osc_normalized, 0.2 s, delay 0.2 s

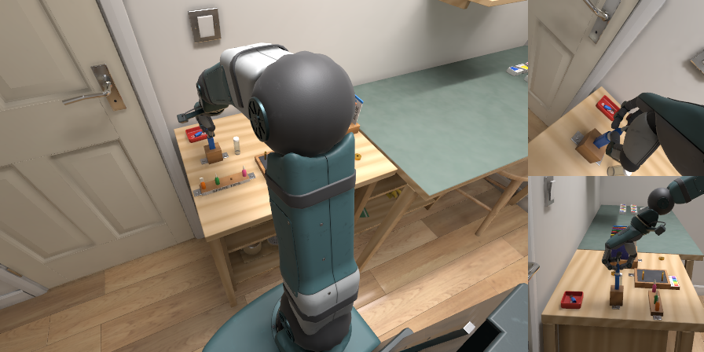R 608 -44 928, 0 0 -100, 99 -11 0, 0, tips 16 36 106, 22 56 109, 6 45 69. Camera 6 132 1424, 56 -35 -75, -53 -85 0

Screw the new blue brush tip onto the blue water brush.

[0.000, 0.000, 0.000, 0.000, 0.000, 0.000, 1.00, -0.006, -0.046, 0.014, -0.011, 0.050, 0.015, 0.000, 0.000, 0.000]
